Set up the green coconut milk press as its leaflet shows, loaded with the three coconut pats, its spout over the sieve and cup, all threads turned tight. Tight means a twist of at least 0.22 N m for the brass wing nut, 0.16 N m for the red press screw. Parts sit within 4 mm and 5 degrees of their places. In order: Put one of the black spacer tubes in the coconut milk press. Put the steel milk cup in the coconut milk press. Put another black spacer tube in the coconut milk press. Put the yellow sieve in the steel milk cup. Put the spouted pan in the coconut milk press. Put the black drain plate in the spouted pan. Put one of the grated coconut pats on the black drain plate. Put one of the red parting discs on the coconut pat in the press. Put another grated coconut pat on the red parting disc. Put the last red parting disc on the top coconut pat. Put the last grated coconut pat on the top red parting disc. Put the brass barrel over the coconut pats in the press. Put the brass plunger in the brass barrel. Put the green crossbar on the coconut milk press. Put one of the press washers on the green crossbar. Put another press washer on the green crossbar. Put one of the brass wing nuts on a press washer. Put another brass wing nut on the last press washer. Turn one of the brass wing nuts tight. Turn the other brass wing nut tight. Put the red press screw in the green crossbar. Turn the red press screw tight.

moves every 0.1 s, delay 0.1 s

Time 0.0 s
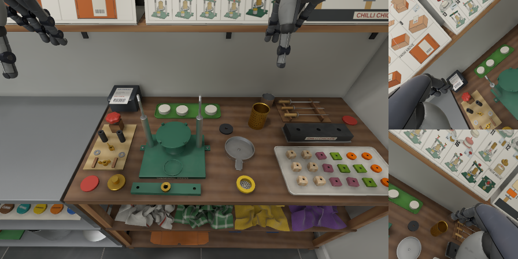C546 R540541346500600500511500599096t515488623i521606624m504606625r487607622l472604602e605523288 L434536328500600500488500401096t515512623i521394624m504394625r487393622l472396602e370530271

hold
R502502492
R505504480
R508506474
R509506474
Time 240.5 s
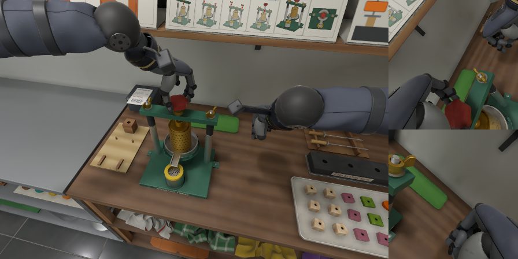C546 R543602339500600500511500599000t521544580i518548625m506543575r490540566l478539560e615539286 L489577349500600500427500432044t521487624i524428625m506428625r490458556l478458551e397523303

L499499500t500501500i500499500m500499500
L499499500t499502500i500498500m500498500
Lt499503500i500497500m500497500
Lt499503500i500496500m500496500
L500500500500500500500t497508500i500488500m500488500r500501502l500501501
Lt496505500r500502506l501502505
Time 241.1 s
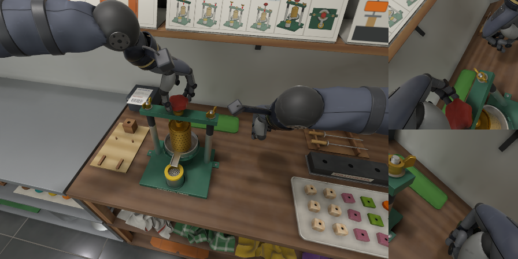C546 R543602339500600500511500599000t521544580i518548625m506543575r490540566l478539560e615539286 L489577349500600500426500432052t521490625i524423625m506423626r490458556l478458551e397523303

Lt496501500i499493500r500502506l500501504
Lt497498500r500501503l501502504
Lt498498500m501500500r500500502l501502503
Lr500500502l501501503
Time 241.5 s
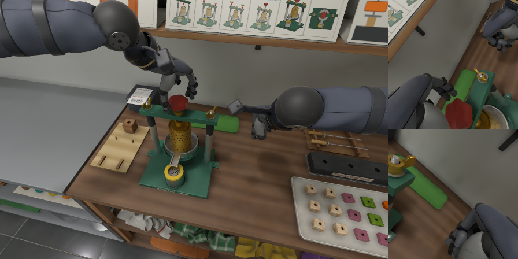C546 R543602339500600500511500599000t521544580i518548625m506543575r490540566l478539560e615539286 L489577349500600500427500432064t516493625i523414626m506414625r490460562l478461556e397523303

hold
Lr500500502
Lr500500502l500500501
Lr500500502l500500501
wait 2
L500491500
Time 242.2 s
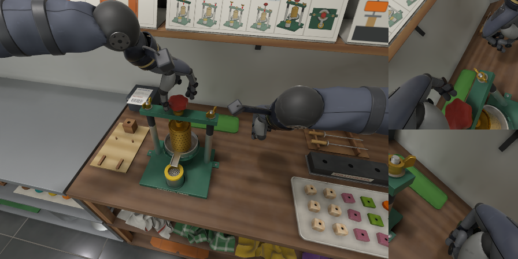C546 R543602339500600500511500599000t521544580i518548625m506543575r490540566l478539560e615539286 L489577349500600500427500432063t516492625i523414626m507414626r490460566l479461559e397523303

L500481500500499500500
L499477499500495500500
L497479499500490500500
L494481500500486500500e501484491
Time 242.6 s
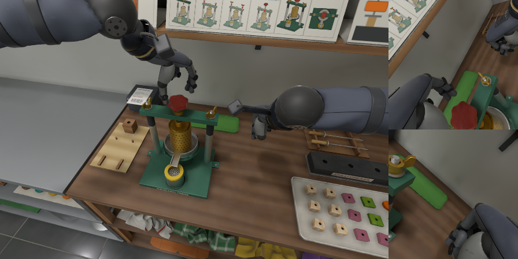C546 R543602339500600500511500599000t521544580i518548625m506543575r490540566l478539560e615539286 L489570349500600500430500428063t515492625i523414626m507414626r490460566l479461559e397519301

L490482500500484500500
L487482500500483500500
L483482500500483500500
L478481500500483500500
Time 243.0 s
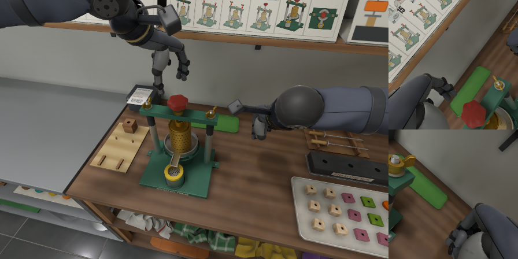C546 R543602339500600500511500599000t521544580i518548625m506543575r490540566l478539560e615539286 L484562349500600500449500414063t515492625i523414626m507414626r490460566l479461559e396514296

L473480499500483500500
L469479499500483500500e488492482
L467480500500484500500e488494482
L472484500500485500500
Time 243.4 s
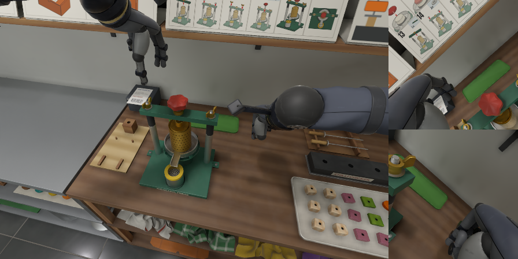C546 R543602339500600500511500599000t521544580i518548625m506543575r490540566l478539560e615539286 L472553349501600500473500404063t515492625i523414626m507414626r490460566l479461559e391511289

L480490500500487501500
L490494500500493501500
L498498500
hold
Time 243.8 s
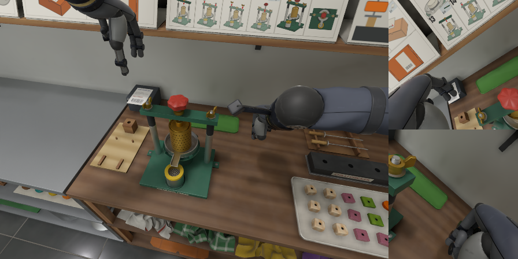C546 R543602339500600500511500599000t521544580i518548625m506543575r490540566l478539560e615539286 L464549349500600500488500401063t515492625i523414626m507414626r490460566l479461559e390510287

L501500500500500500500
hold
hold
hold
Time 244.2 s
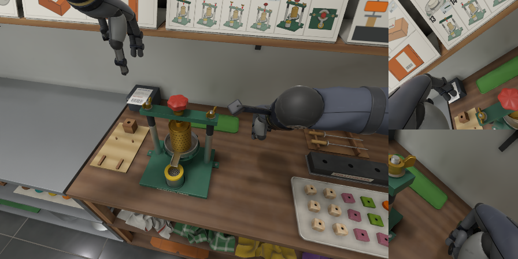C546 R543602339500600500511500599000t521544580i518548625m506543575r490540566l478539560e615539286 L465549349500600500488500401063t515492625i523414626m507414626r490460566l479461559e390510287

hold
hold
hold
hold
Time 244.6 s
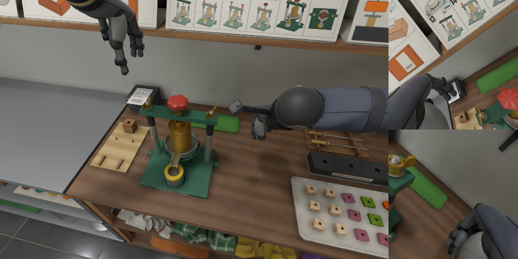C546 R543602339500600500511500599000t521544580i518548625m506543575r490540566l478539560e615539286 L465549349500600500488500401063t515492625i523414626m507414626r490460566l479461559e390510287

done
